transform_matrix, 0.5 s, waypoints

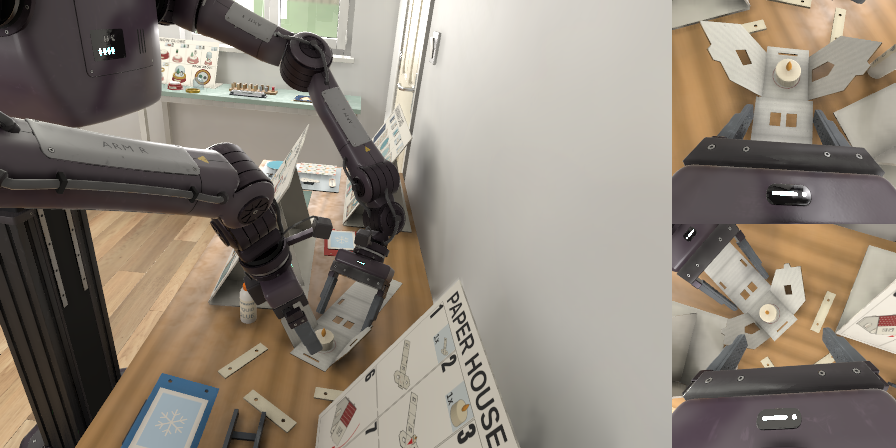R 456 -108 843, 34 25 -91, 51 -86 -4, 110. L 510 16 756, -22 -60 -77, -94 35 0, 87. Base. Camera 567 -612 1280, -12 88 -46, 98 18 8
right matrix: 0.787 0.514 0.342 0.456 0.452 -0.857 0.248 -0.108 0.420 -0.040 -0.906 0.843; gripper: 0.110
left matrix: -0.265 -0.938 -0.222 0.510 -0.720 0.346 -0.602 0.016 0.642 0.000 -0.767 0.756; gripper: 0.087
base: 0.000 0.000 0.000

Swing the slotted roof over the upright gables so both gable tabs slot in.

right matrix: 0.385 0.873 0.301 0.455 0.659 -0.488 0.572 -0.122 0.646 -0.022 -0.763 0.804
left matrix: -0.265 -0.938 -0.223 0.510 -0.720 0.346 -0.602 0.016 0.642 0.001 -0.767 0.755; gripper: 0.082
